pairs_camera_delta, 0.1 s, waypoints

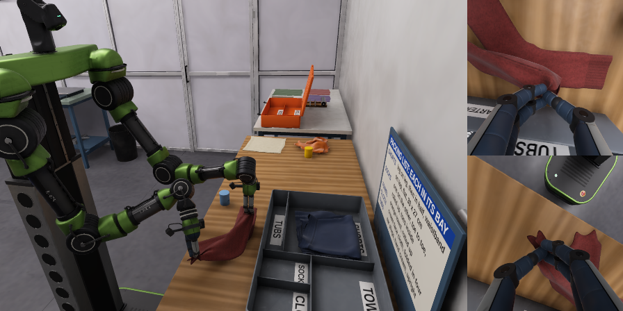R -139 347 1074, 4 90 43, -36 -39 85, 0, tips 0 -5 145, 12 2 147, -12 4 147. L 70 233 1291, 3 93 36, 22 -36 91, 0, tips 0 5 146, 12 -6 147, -12 -3 147. Base. Camera 849, -5 -90 -42

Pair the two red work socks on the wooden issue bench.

R: position x=+9 y=-22 z=+44 rotation rx=+0.3 ry=+0.8 rz=+0.5 thumb thumb_x=+0 thumb_y=+25 thumb_z=-15 index index_x=+0 index_y=-21 index_z=-12 middle middle_x=+0 middle_y=-20 middle_z=-11 | L: position x=+8 y=-22 z=+46 rotation rx=+0.2 ry=+0.1 rz=-0.1 thumb thumb_x=+0 thumb_y=-27 thumb_z=-17 index index_x=+0 index_y=+21 index_z=-11 middle middle_x=+0 middle_y=+20 middle_z=-11 | base forward=-1 left=-1 turn_left=+0.0
